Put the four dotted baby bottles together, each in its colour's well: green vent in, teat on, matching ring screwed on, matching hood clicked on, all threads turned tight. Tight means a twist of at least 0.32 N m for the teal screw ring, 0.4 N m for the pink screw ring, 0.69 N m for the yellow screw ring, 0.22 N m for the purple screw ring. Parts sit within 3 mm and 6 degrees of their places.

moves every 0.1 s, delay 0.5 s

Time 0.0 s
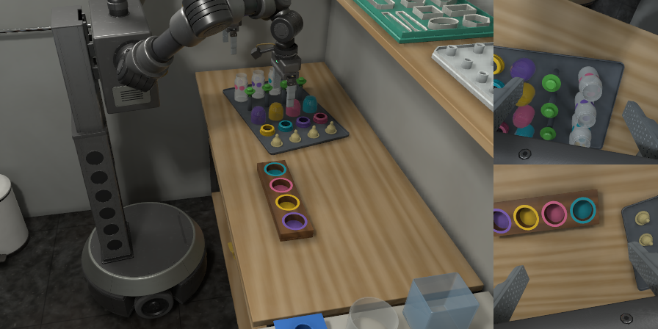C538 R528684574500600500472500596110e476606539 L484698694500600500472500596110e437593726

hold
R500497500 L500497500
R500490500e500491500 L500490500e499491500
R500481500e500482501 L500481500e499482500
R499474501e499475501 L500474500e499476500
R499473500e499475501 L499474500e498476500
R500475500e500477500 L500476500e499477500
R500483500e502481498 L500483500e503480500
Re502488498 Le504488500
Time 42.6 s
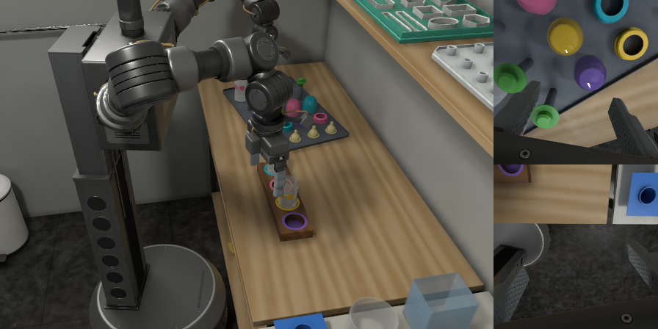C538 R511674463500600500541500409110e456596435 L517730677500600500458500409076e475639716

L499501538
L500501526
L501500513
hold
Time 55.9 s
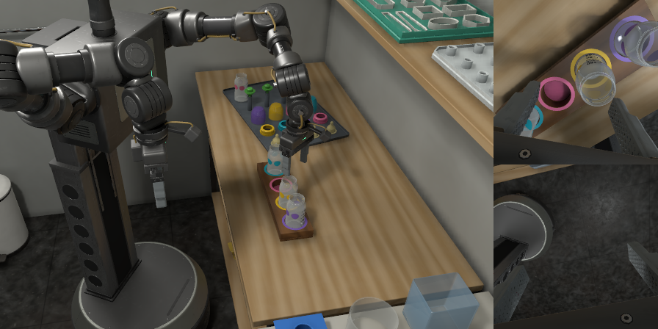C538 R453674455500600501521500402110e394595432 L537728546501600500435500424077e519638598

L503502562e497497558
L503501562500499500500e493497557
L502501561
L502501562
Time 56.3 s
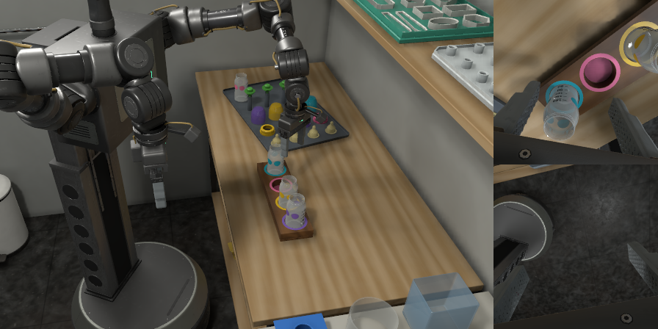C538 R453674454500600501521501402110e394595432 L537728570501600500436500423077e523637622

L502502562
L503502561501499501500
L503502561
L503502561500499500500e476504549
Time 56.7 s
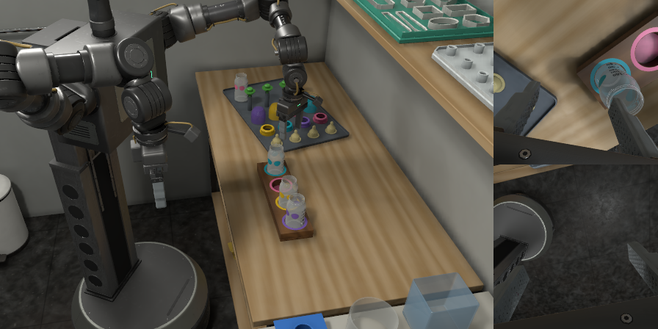C538 R453674454500600501521501402110e394595432 L538729595501600500436500423077e521636646

L502502561e474504546
L502502561
L502502562501499500500
L503502560
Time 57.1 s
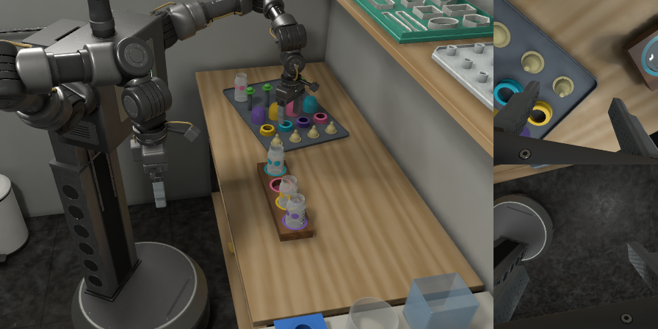C538 R453674455500600501521500402110e394595432 L538729620500600500437500422077e515637668

L503502558
L502502552
L502501540
L501500527
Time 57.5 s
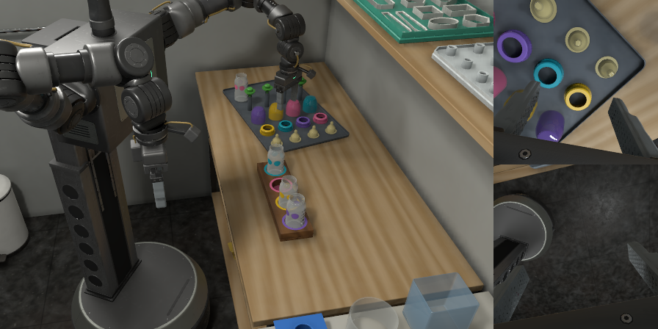C538 R453674455500600501521500402110e394595432 L538730644500600499437500422077e504640686

L501500513
hold
hold
hold
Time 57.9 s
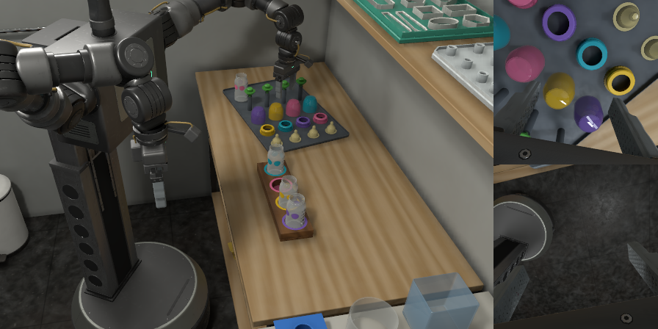C538 R453674455500600501521500402110e394595432 L538731668500600500438500422077e491645701

hold
B499500504
B497500517
L499500501 B494500536
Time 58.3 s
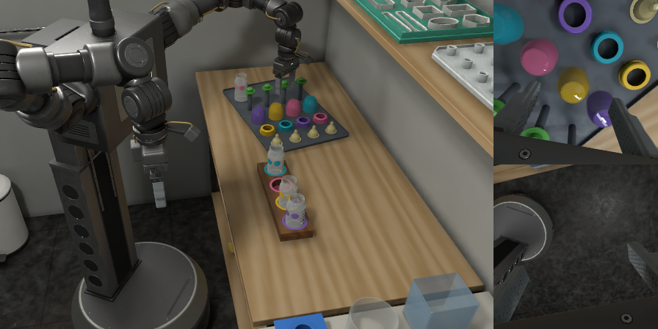C538 R453674454500600501521500402110e394595432 L538731671500600500438500422077e489645702

R500499502 B491500552
L498500504499499500500 B489499561
R500499503 B489499563
B489499559
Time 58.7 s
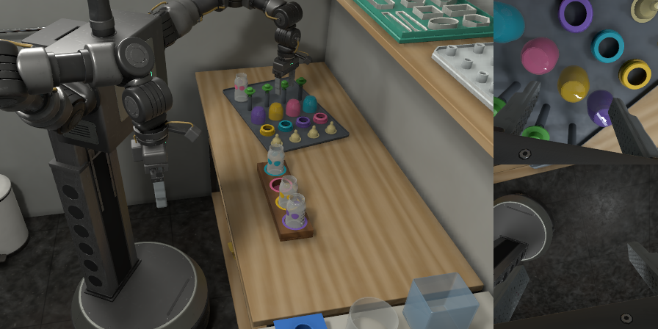C538 R453674455500600501522500402110e394595432 L537731672500600500439500421077e489645702

B491500549
L501499498 B494500535
R500500498 L501499498 B497500518
L502500498
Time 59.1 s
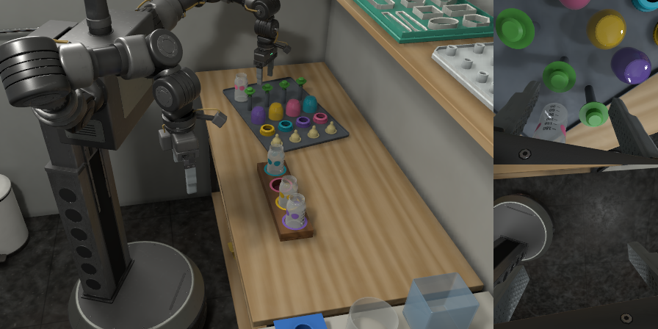C538 R469674470500600500539500408110e416595437 L512731699500600500455500411077e458645719

R500500498 L502500498
hold
R499500499
hold
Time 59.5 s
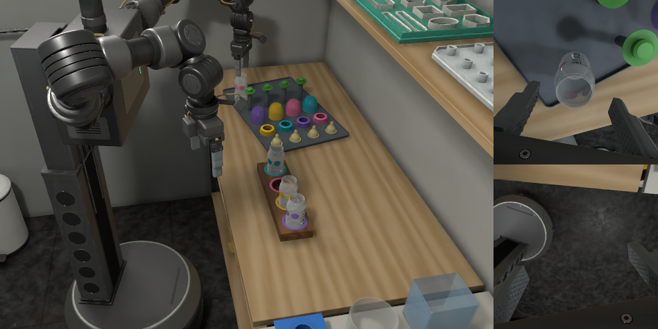C538 R477674479500600500549500413110e427595441 L495731711500600500464500407077e441645726

hold
hold
hold
hold
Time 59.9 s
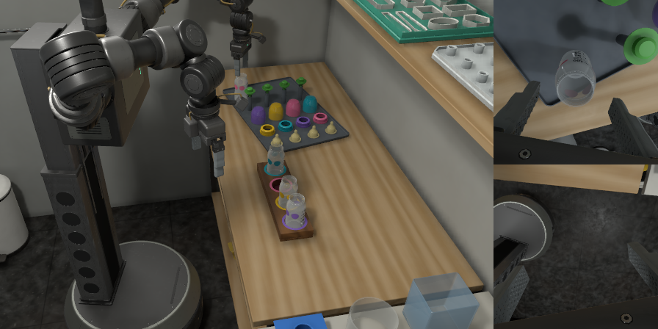C538 R477674479500600501549500413110e428595441 L495731711500600500464500407077e440645726

L500500500
hold
L500509500
L499520500
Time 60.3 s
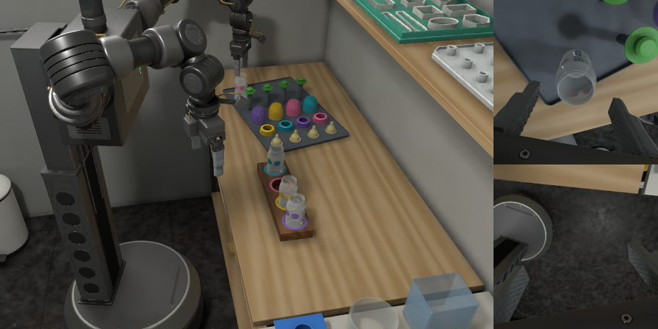C538 R477674479500600501549500413110e428595441 L495731711500600500465500406077e440645726

L499530500
L500534500
L500530499
L500523500
L500512500
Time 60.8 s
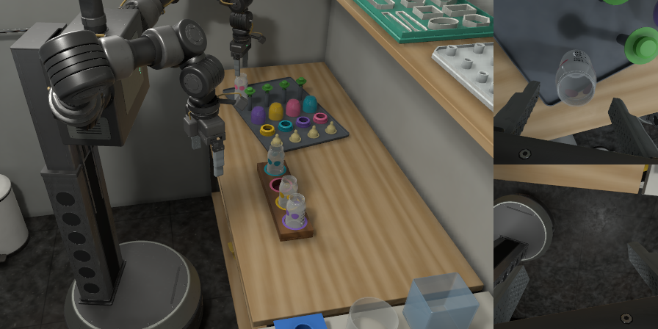C538 R477674479500600501549500413110e428595441 L495732711500600500465500406077e440645726

hold
hold
L500499500500500500476
hold
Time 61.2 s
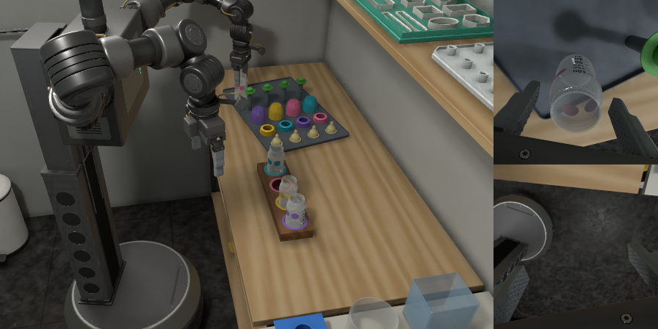C538 R477674479500600501549500413110e428595441 L495744711500600500465500406077e442649726

L500500500
hold
hold
L500500500500500500494
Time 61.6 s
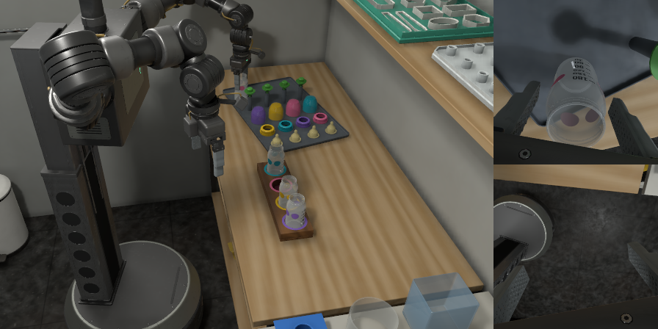C538 R477674479500600501549500413110e428595441 L495748711500600500465500406077e443650725

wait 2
L500488500
L500475500
L501460499
L503451499
L513450497
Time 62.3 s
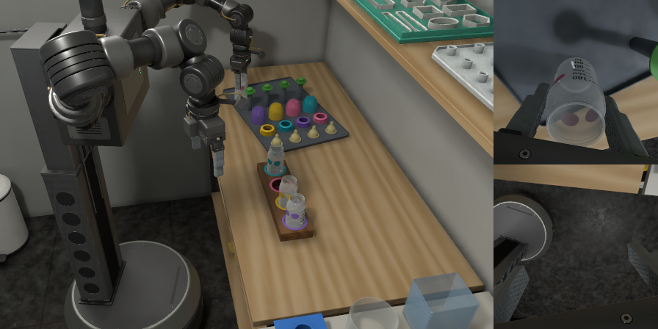C538 R477674479500600501549500413110e428595441 L495747711500600500465500406057e443650725

L525456493e519476488
L538465483e534471478
L544472473e541472471
L544480463e543475466
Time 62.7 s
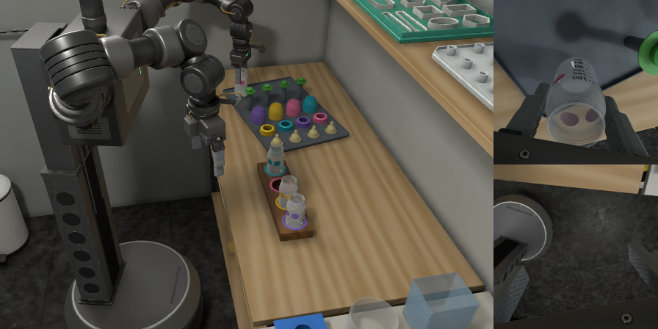C538 R477674479500600501549500413110e428595441 L495739711500600500465500406057e441648726

L541485458e540477464
L537487454
L534489451
L531492448
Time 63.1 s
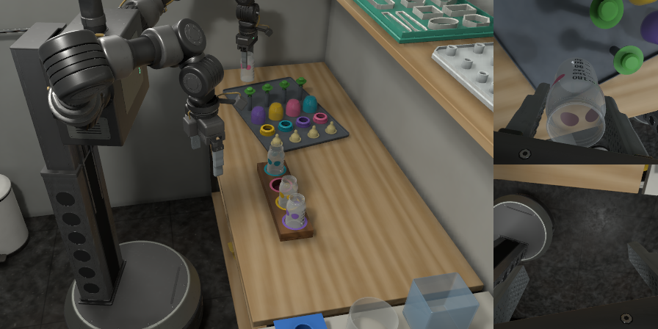C538 R477674479500600500549500413110e428595441 L506720707500600500465500406057e452637719

L529494445
L525495444
L523495443e526491456
L519495443e522488455
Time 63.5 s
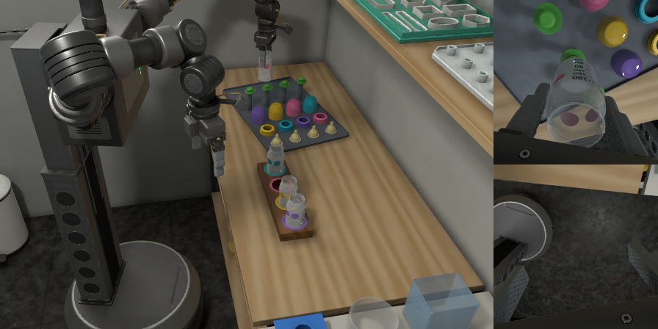C538 R477674479500600500549500413110e428595441 L521714693500600500465500406057e464630709

L518495442e521491453
L515497441500501499500
L514498440
L511499440
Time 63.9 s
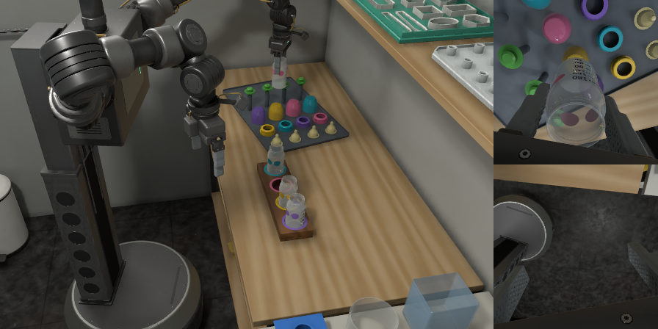C538 R477674479500600500549500413110e428595441 L534712672500600500465500406057e478628693

L509499440
L506499438
L504500438
L501501440
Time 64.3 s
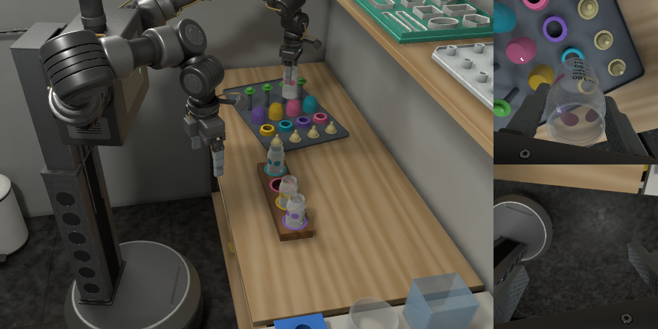C538 R477674479500600501549500413110e428595441 L543710647500600500464500407057e490626670

L499502440
L496503440e498502448
L493504439e495502446
L490506441e493504450
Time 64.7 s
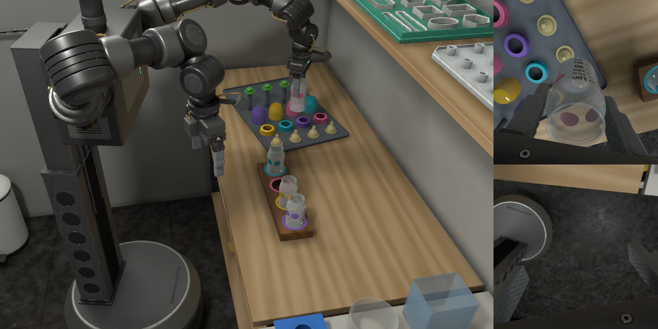C538 R477674479500600500549500413110e428595441 L547710625500600500464500407057e494627655

L486509441
L482512444
L477517447
L473524453
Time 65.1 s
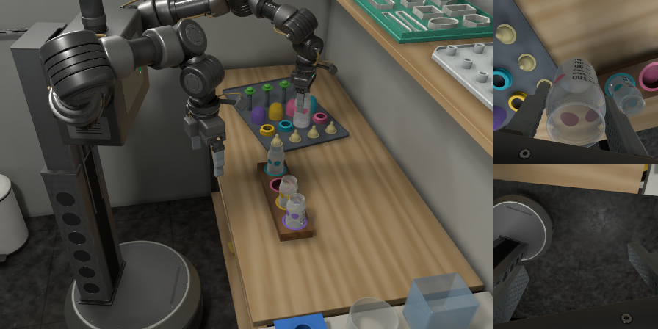C538 R477674479500600500549500413110e428595441 L547711598500600500464500407057e496629629

L471530461
L473538472
L479541483
L487535492
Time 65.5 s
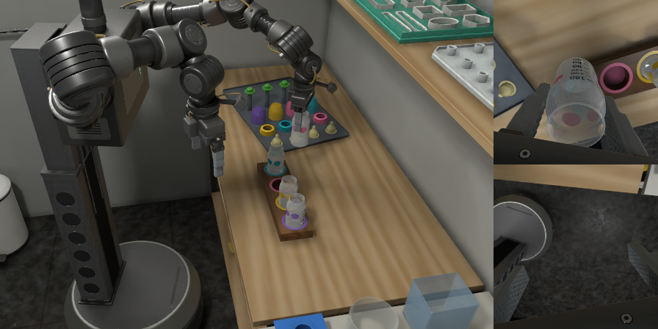C538 R477674479500600501549500413110e428595441 L543714577500600500464501407056e494632615

L493526497
L498512500
L499504500
hold
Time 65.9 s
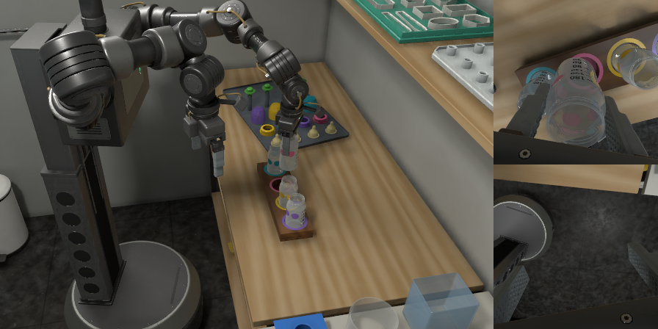C538 R477674479500600501549500413110e428595441 L532728560501600501464501407056e492642605

hold
hold
hold
L500506501
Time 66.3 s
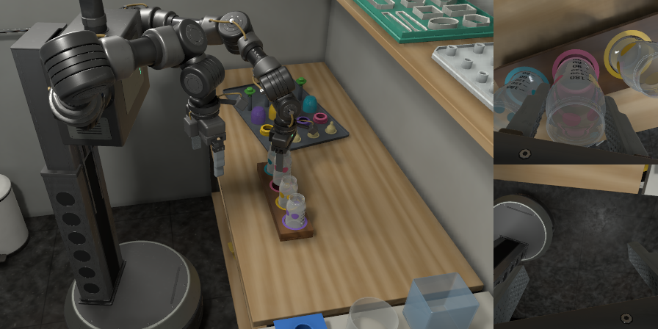C538 R477674479500600501549500413110e428595441 L529737558500600500464500407056e493647604

L500513501
L500517501
L500516500
L500515500
L500512500
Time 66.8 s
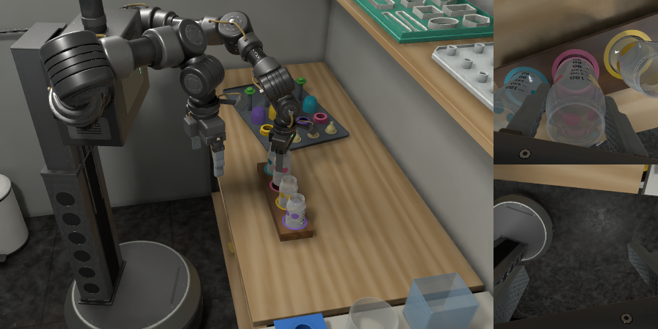C538 R477674479500600501549500413110e428595441 L529737558501600500464500407056e493647604

L500508500
L500503500500500500512
hold
hold
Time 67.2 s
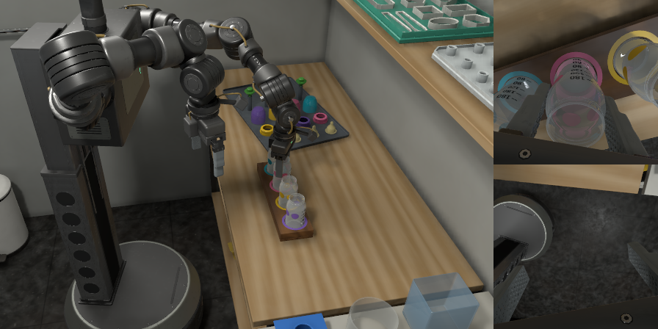C538 R477674479500600501549500413110e428595441 L529743559500600500464500407056e493651604

hold
hold
hold
L500488500
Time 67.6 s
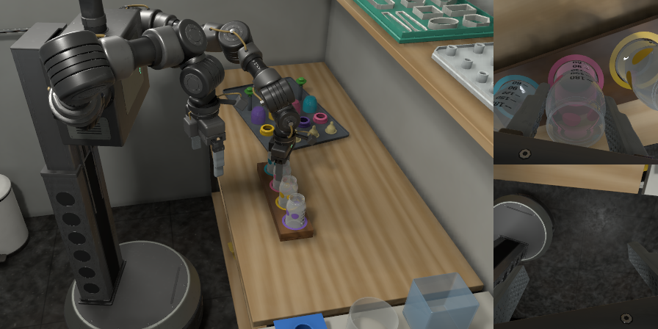C538 R477674479500600501549500413110e428595441 L529746559500600500464500407059e493653603

L500476501499500500474
L500465501
L499464503
L499469511
L499479523
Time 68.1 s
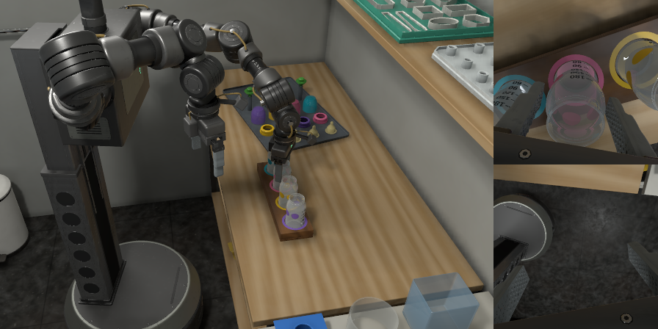C538 R477674479500600501549500413110e428595441 L529746559500600500464500407068e493653603

L500489538
L500494551
L500497559
L499499561
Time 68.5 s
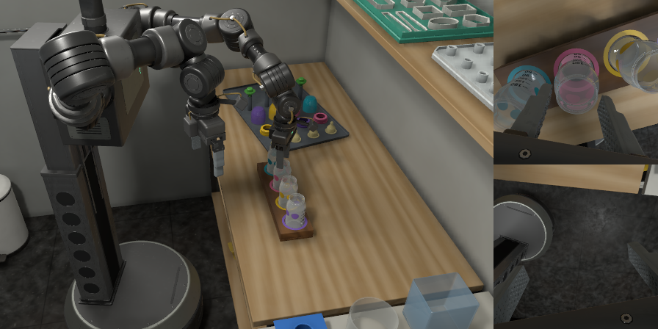C538 R477674479500600501549500413110e428595441 L529733559501600499464500407044e493645606

L498500560
L498501560501500501500
L499501560
L500502561
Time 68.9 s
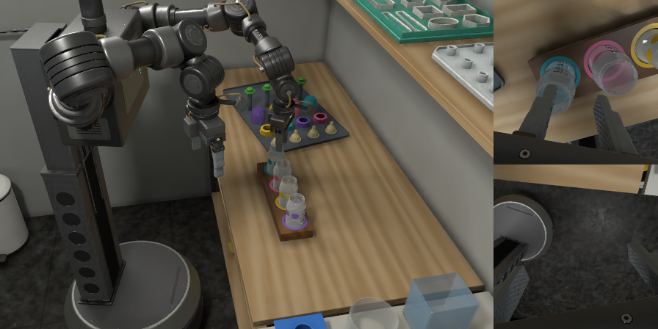C538 R477674479500600501549501413110e428595441 L529728575501600499464500407042e497639621

L499503561
L499503561
L499503559
L499502560
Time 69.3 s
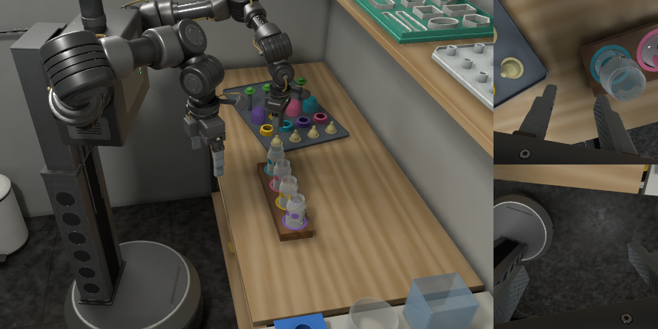C538 R477674479500600501549500413110e428595441 L527728599500600500464500407042e498637645

L499503560
L499503560
L499503561e479499540
L499503560
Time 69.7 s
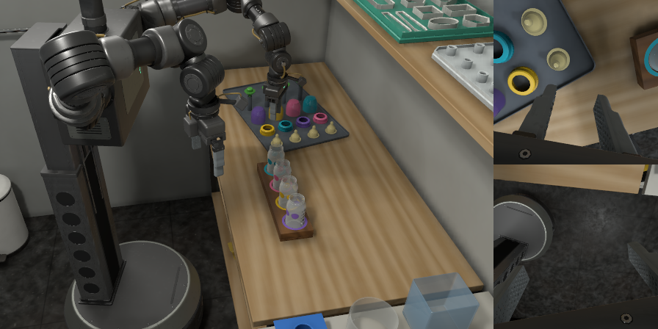C538 R477674479500600501549500413110e428595441 L526729626500600500464500407042e492637671

L499503560
L499503560
L499503560
L499504560
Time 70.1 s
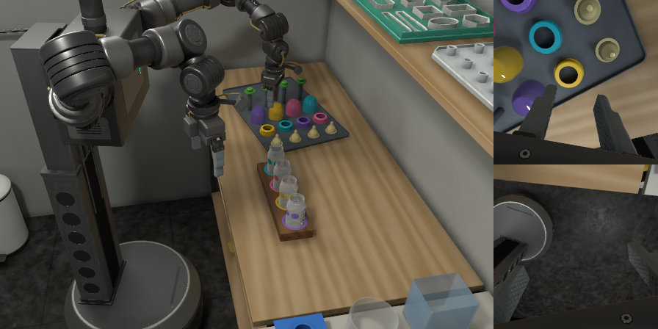C538 R477674479500600501549500413110e428595441 L525731647500600500464500407042e486638684

L499503556
L499503550e485501516
L500502538
L500501525
